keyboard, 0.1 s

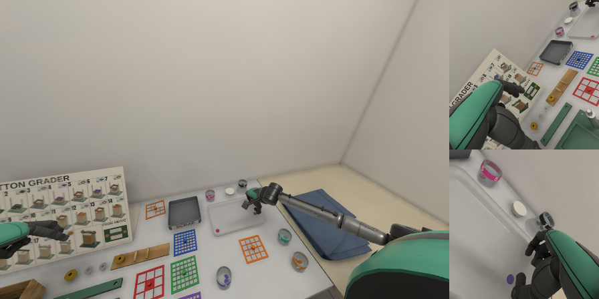R 148 588 499, 11 99 8, -38 -3 93, 19, tips 17 22 107, 17 70 108, 6 44 74, -10 40 66, -22 39 60. L -397 366 156, -1 100 1, -11 1 -99, 96, tips 15 12 123, 24 -105 124, 6 -106 125, -10 -40 66, -22 -39 60. Base. Camera 617, 1 48 87, 100 -2 0

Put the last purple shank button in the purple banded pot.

R> d2 r1 s5 x6 thumb -1 -4 -1
